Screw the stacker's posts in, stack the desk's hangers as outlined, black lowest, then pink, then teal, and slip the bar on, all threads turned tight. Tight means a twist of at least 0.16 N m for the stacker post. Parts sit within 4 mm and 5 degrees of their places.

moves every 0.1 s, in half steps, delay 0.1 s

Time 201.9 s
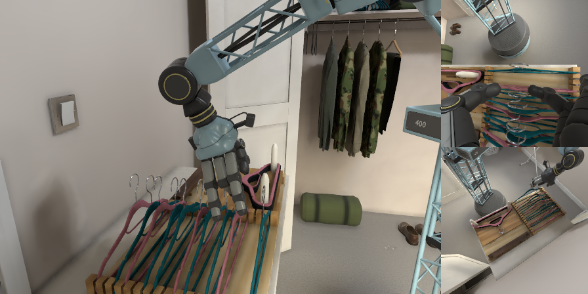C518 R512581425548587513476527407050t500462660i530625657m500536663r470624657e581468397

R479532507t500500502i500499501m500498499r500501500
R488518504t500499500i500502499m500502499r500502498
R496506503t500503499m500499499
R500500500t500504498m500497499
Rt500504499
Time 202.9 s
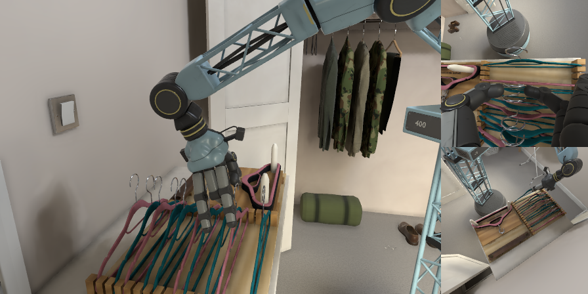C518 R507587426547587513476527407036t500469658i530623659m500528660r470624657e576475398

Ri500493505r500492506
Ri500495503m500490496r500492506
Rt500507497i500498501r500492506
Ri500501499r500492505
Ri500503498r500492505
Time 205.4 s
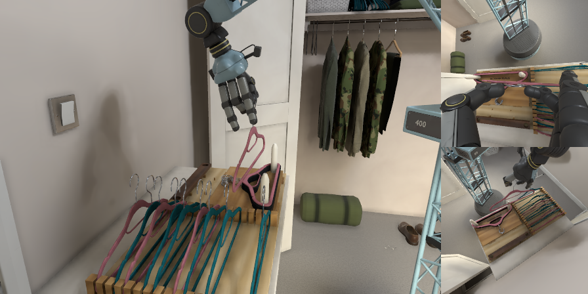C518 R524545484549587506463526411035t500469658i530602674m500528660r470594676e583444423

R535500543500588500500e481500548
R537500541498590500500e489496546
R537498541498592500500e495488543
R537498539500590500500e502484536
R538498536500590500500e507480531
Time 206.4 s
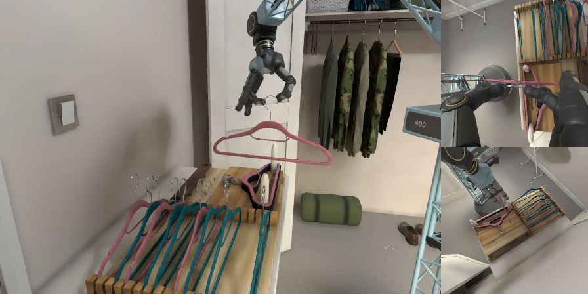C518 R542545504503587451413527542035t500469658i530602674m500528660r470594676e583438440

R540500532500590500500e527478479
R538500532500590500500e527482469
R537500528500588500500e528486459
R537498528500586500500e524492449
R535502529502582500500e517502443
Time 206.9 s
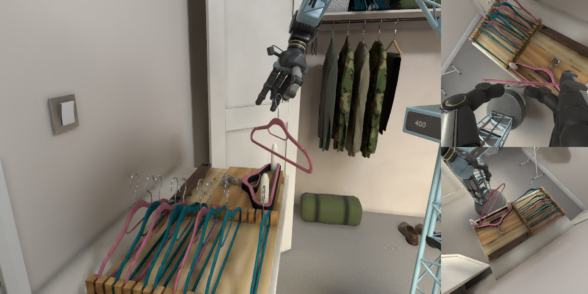C518 R551545512466587464473527592035t500469658i530602674m500528660r470594676e589432434

R530520534502568500500e500514460
R520540535500548498500e478526487
R490544538500526498500e463534512
R455536536501508496500e457538519
R424524531497502484500e452548514
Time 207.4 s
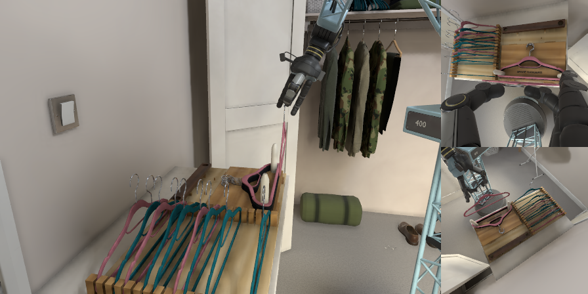C518 R556551522453587487524527593035t500469658i530602674m500528660r470594676e587437428

R403518526494504473500e445564509
R393522525494506464500e437578510
R393532525494506464500e432586519
R401548524497508468500e436590529
R408560523499510472500e440592530
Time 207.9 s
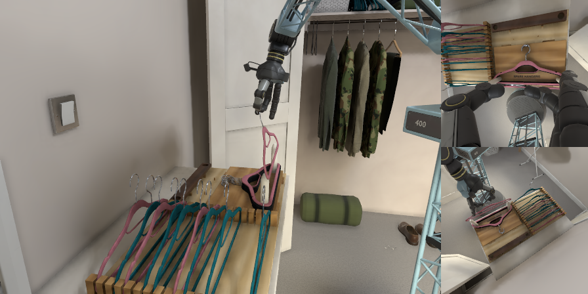C518 R533558529475595484535524591035t500469658i530602674m500528660r470594676e572454433

R420574519502510477500e447592525
R432584515503508481500e454592526
R445596513503506483500e461588523
R457600511504504485500e465588522
R470606505504504489500e472582515
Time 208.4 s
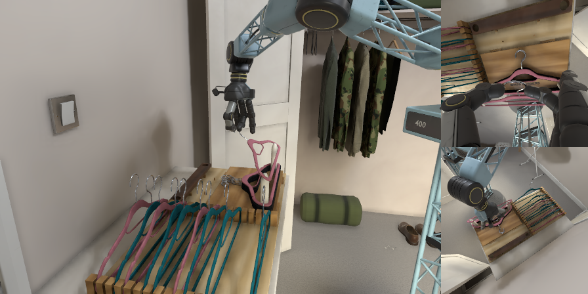C518 R513579534496599486546514588035t500470658i530602674m500528660r470594676e558479441

R482602503505504491500e479574509
R492564501e488544504
R498522502
hold
hold
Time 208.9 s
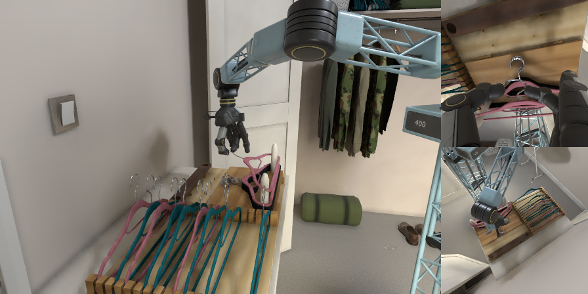C518 R508598535504599488549508587035t500470658i530602674m500528660r470594676e553494444

R496540499502500498500
R492578499503502495500e490556502
R492592499505502493500e488570502
R492578501507502493500e490560504
R494562501505500493500e494550503
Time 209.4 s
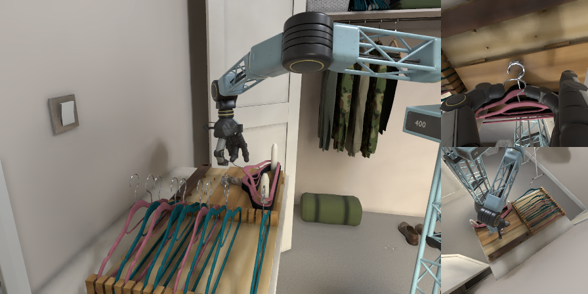C518 R507611536506599490550505586035t500470658i530602674m500528660r470594676e551503444

R496550501503500493500e496542503
R496530499
hold
R500498500500500500500
hold
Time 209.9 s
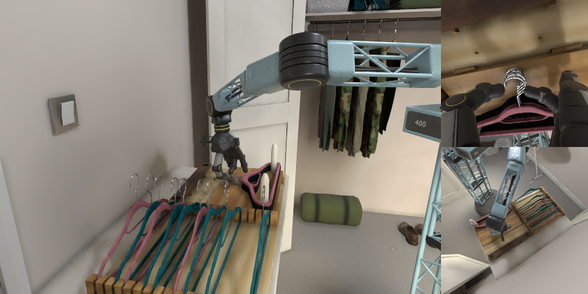C518 R506622536511599493550501586034t500470658i530602674m500528660r470594676e550512445

hold
Rt500506497i500505497m500493498
Rt500502499i500502499m500498499
Rt500499500i500500501m500501500
hold
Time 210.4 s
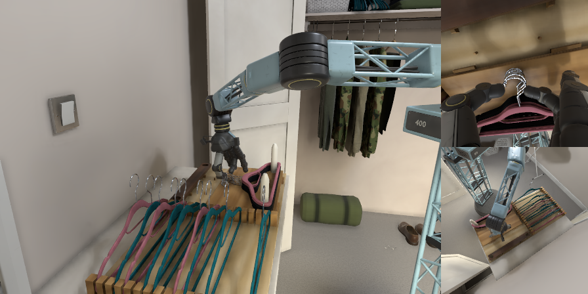C518 R506622536511599493550500586034t500470658i530603673m500528660r470594676e550512445

Rt500498500m500501500
Rt500498500i500498502m500502500
Rt500496500i500502499m500504500r500506497
Rt500496500i500513491m500504500r500515492
Ri500514490r500520489
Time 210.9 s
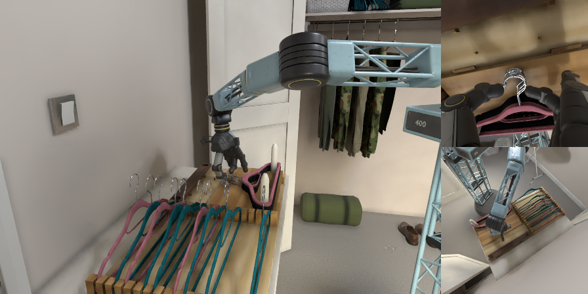C518 R506622536511599493550500586039t500468658i530602674m500530660r470595676e550512445

Ri500519486r500519488
Ri500516488r500514490
Rr500509492
R500496500t500499500i500505496m500501500r500506495
R500474500t500498501i500504496m500502501
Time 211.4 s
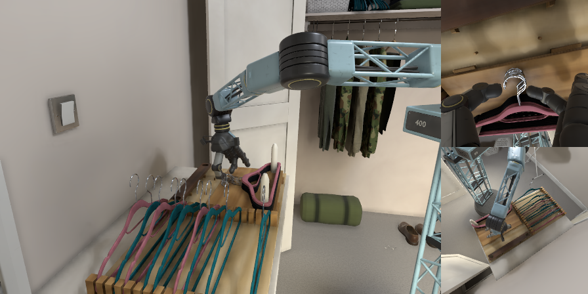C518 R506622536511599493550500586044t500465658i530621661m500533660r470621660e550512445

R500444498t500499500m500501500
R500414488501500504500t500496504i500503497m500504504e510450472
R499400472501498506500t500498502i500505496m500502502e515438457
R496404440504496512500t500498503m500503504e525428429
R494414412503494518500i500502498e539420403
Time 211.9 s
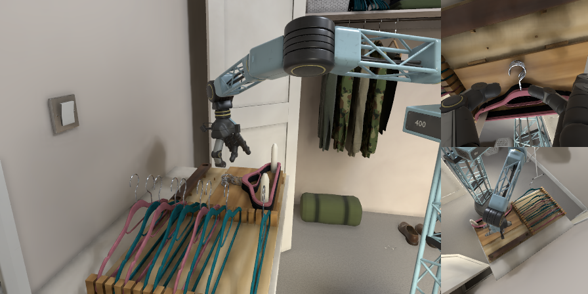C518 R506606533509599493550501587051t500462661i530622659m500537663r470624657e552502440

R493428392503492522500t500499501e549426389
R491436384504492522500e557430389
R491442382502494524500e564434392
R491440382502494524500e571438397
R493442382502494524500e575444403
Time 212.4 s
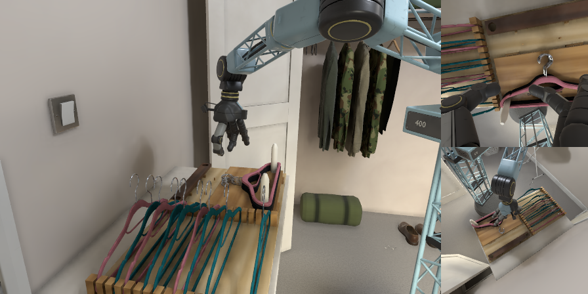C518 R503587506489599497543508590054t500461662i530624657m500538665r470624657e566482412

R493448380502494524500e582446406
R490456378502494524500e585454411
R490466376500494526500e586462417
R490478376500494526500e586474419
R490488376498496527500e585484423
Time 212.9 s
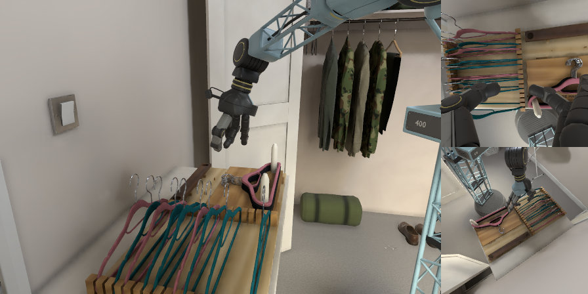C518 R500574474467594497536515592054t500461662i530624657m500538665r470624657e588469388

R492500376498496527500e581498426
R492508378498496527500e578508431
R492512386498496525500e571516436
R492514398497498521500e562524443
R493510422499498516500
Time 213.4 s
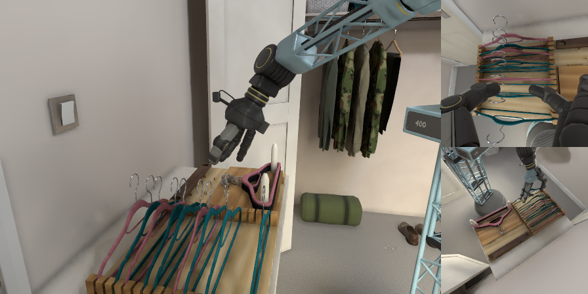C518 R497574442446584495528524593054t500461662i530624657m500538665r470624657e608469369

R498508448500498512500
R498504474
R498502490498500502500
hold
hold
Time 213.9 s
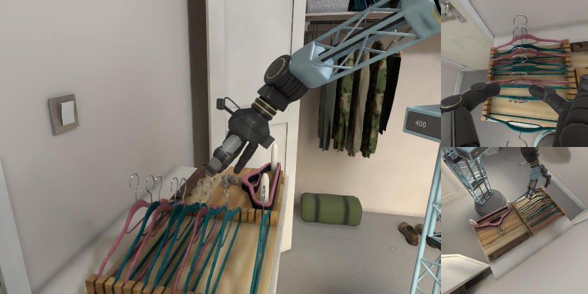C518 R496575429439579494525526593054t500461662i530624657m500538665r470624657e616472362

hold
R486516502t500501499m500498498
R474534504t500502497e472536501
R468546505t500502499m500498500
R469546507t500503499i500496503m500496500r500498502
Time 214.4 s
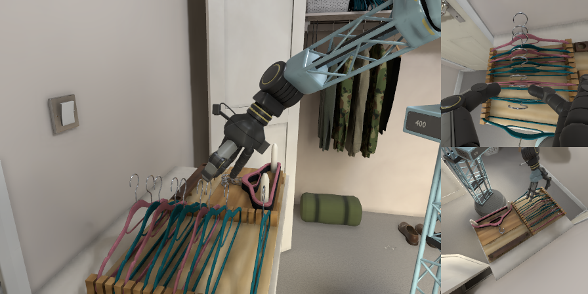C518 R493580430439579494525526593051t500462661i530624657m500536663r470624657e613476362

R473538506t500501498i500500499m500498497r500500499
R477532506t500500501i500501500m500498499r500500499
R488518502t500499500i500503498m500502499
Rt500502499m500499498
R500498502t500504498m500497498
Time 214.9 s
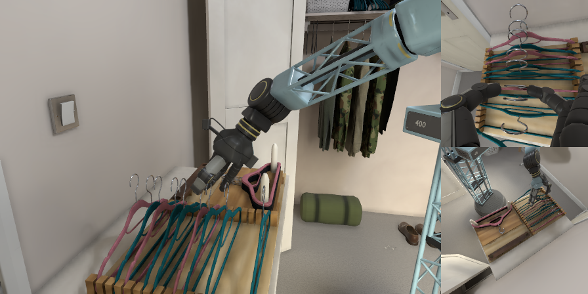C518 R487588431439579494525527593048t500463659i530625657m500534662r470619662e606483364

hold
Rm500496499r500506495
R500500500t500503500m500495500
Rt500502500m500499500
Rt500504499i500499501m500497498r500501499
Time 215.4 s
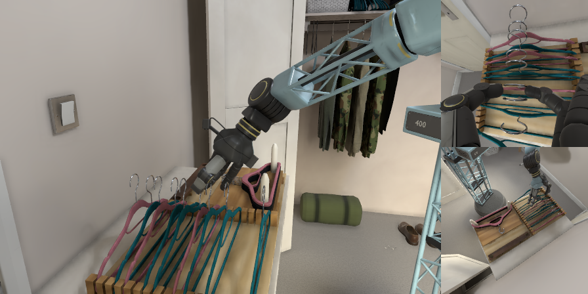C518 R487588431439579494525527593038t500468658i530625657m500529660r470623658e606483364

Rt500506498i500495504m500493497r500496504
Rt500507498i500491508m500491497r500491507
Rm500491497r500491507
Ri500492506r500492506
Rt500507497i500492506m500490496r500496503
Ri500492505
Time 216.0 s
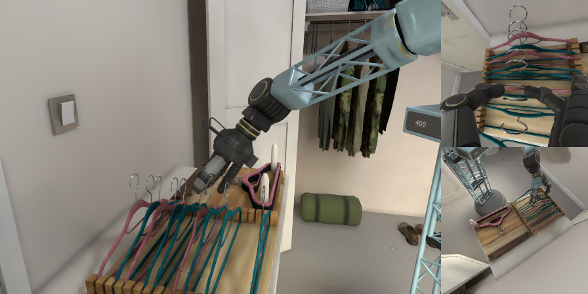C518 R487588431439579494525527593035t500470658i530615665m500529660r470610669e606483364

Ri500493505
hold
Ri500496503r500499500
Ri500501499
R500496500
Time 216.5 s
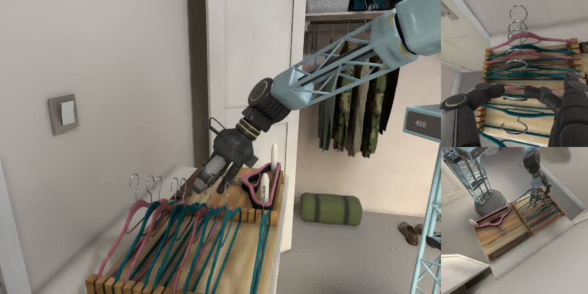C518 R487588431439579494525527593035t500470658i530606672m500529660r470608670e606483364

R500472500r500495503e510486498
R500442502i500503498r500493504e517464503
R500408500e524436510
R498386502e529420518
R499376508r500497501e532414523
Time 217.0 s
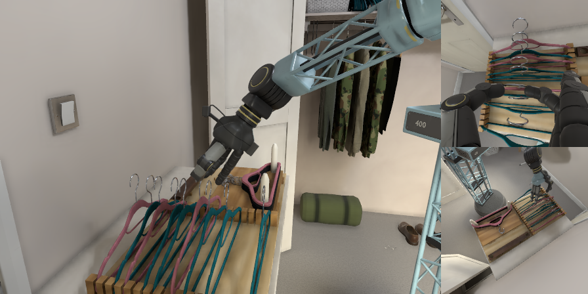C518 R487577431438579494525527593035t500470658i530604673m500529660r470601674e609476364

R504378522e529418528
R511392553500500498500r500497501e512426539
R520414586499498496500r500496501e492438548
R527450615499498496500e467454558
R531478631497498496500e449466563
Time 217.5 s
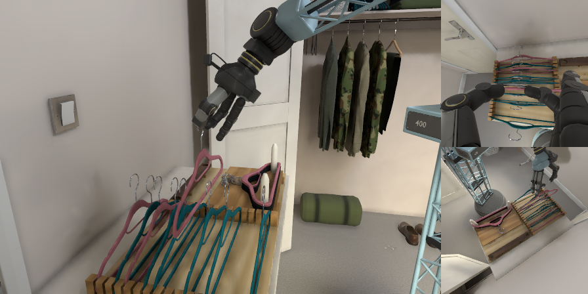C518 R489548441439579494525526593035t500470658i530604673m500529660r470596676e614456373

R532496635497498494500e440474568
R534498636499500494500e437480573
R536500636499500494500e439482577
R541500631499498494500e442484580
R558500622499498494500e455482574
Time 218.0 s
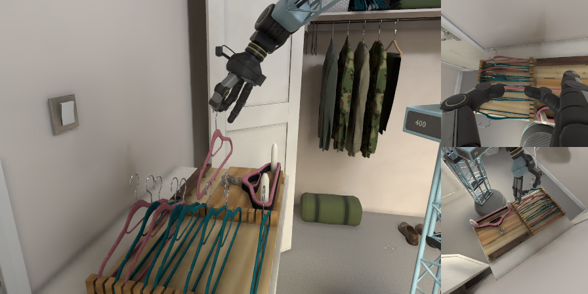C518 R498545476443582491525527593035t500470658i530604673m500529660r470594676e599449391

R578498609499498494500e470476566
R603498585499498494500e488470553
R618500566499500492500e502466540
R626500553499500492500e512464535
R629500548499498492500e512466535
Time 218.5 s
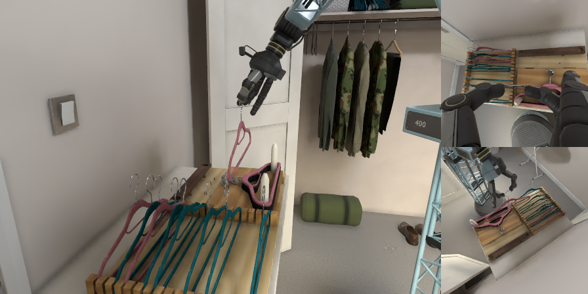C518 R521545501447584489524527593035t500470658i530604673m500529660r470594676e593442408

R629500544499498492500e512468537
R625504547499498492500e505470544
R602524554499498492500e480486562
R567542564e456504576
R512544561e448522567
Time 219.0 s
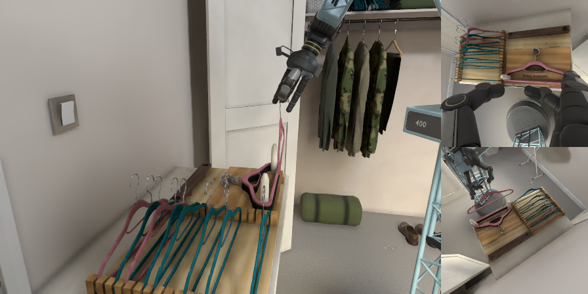C518 R553547514451586488524527593035t500470658i530604673m500529660r470594676e594434420

R465532548499500494500e450534544
R427520534497502482500e448550518
R403518528495504470500e442564507
R393522525494506464500e437576508
R395530525494508464500e434586517
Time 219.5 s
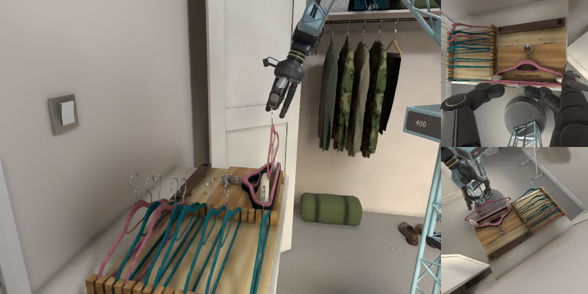C518 R544555526462591485528527592035t500470658i530604673m500529660r470594676e579444431

R400544522497510468500e435590525
R408560521499510472500e440592528
R420572519500508478500e446592529
R432582517503508481500e454590526
R445592513503508483500e459590523
